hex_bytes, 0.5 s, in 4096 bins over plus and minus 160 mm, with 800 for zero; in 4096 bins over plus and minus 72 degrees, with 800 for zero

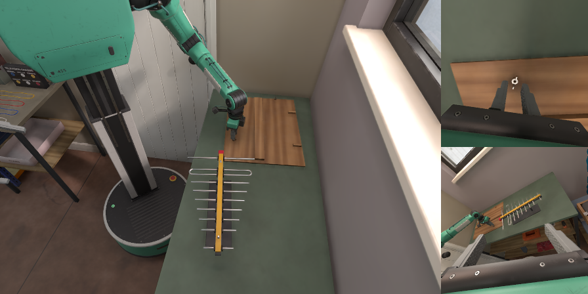R -474 437 355, 87 47 14, -8 41 -91, 110. L 70 858 823, 0 100 -1, 31 1 95, 25. Base. Camera 908, 0 76 65, 100 -1 0

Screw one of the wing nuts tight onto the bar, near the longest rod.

8008008008008008000007FF80B8A67FB7F4880C65800800800
